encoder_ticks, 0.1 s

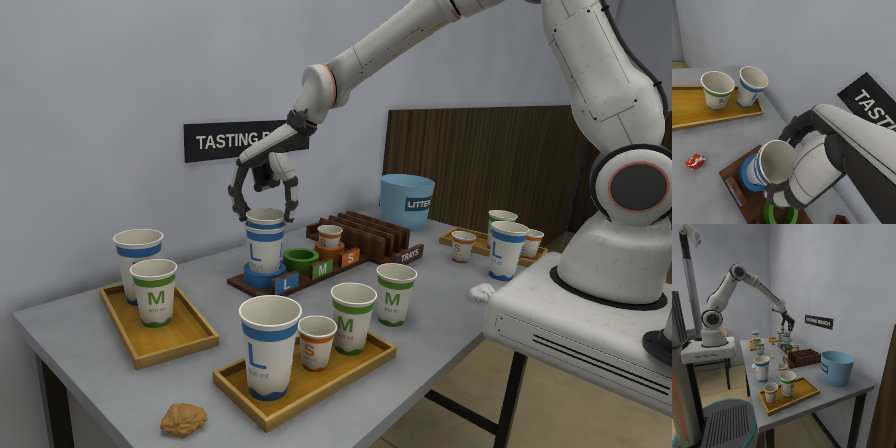R joints -13 26 99 10 28 -33, 683 194 971, -9 -3 -100, 90 43 -9, 78, tips 21 15 177, 34 115 178, 9 113 178, -14 58 86, -30 57 78. Torso joints 559. Base. Camera -41 828 1271, 61 -73 -31, -75 -65 7
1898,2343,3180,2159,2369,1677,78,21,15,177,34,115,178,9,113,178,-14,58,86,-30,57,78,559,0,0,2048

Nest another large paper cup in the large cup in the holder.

1899,2342,3180,2159,2369,1676,62,20,19,177,34,113,178,10,110,178,-14,58,86,-30,57,78,559,0,0,2048
